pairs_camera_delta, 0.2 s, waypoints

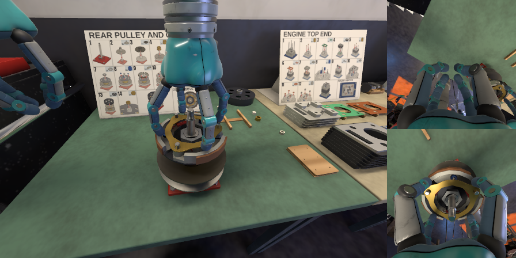R -3 -12 233, 0 79 61, 37 57 -73, 99, tips 0 -55 123, 55 0 123, 0 58 123, -56 0 123. L -226 -42 190, 1 79 61, -3 -61 79, 18, tips 0 15 123, 15 0 123, 0 -16 124, -15 0 123. Base. Head -9 38. Camera 272, 0 -79 -62

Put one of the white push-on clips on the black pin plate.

R: position x=+0 y=+0 z=+0 grip=+2 thumb thumb_x=+0 thumb_y=-1 thumb_z=+0 index index_x=+1 index_y=+0 index_z=+0 ring ring_x=-2 ring_y=+0 ring_z=+0 | L: position x=+0 y=+0 z=+0 grip=-1 thumb thumb_x=+0 thumb_y=-1 thumb_z=+0 index index_x=+0 index_y=+0 index_z=+1 middle middle_x=+0 middle_y=+0 middle_z=+0 ring ring_x=+0 ring_y=+0 ring_z=+0 | base forward=+0 left=+0 turn_left=+0.0
